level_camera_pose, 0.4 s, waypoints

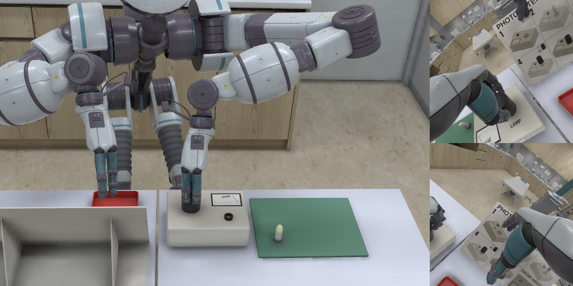R -223 949 1198, 0 100 0, 25 0 -97, 119, tips 21 -14 152, 30 130 154, 6 130 155. L -16 1063 1280, -2 100 0, -1 0 100, 44, tips 21 -24 153, 30 -89 155, 5 -89 154. Camera 1935, 3 58 82, 100 -5 0
R444737549500600500525500403119t500500500i500500500m500500500 L496766570498600500499500600044t500500500i500500500m500500500

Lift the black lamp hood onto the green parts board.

L497766570500600500424500565029t501482497i499512498m500507498
